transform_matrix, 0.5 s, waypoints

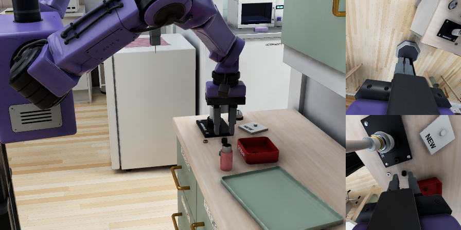R 499 -160 39, 0 0 -100, 96 -27 0, 27. L 403 157 217, 0 0 -100, 0 -100 0, 5. Base. Camera 90 -1077 467, 26 89 -36, 96 -29 -2
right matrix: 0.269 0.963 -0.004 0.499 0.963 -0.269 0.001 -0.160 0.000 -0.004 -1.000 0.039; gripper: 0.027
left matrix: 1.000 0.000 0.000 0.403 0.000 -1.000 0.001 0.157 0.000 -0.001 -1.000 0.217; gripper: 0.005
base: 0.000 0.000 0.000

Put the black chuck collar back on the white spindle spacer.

right matrix: 0.269 0.963 -0.003 0.499 0.963 -0.269 0.001 -0.162 0.000 -0.004 -1.000 0.012
left gripper: 0.000
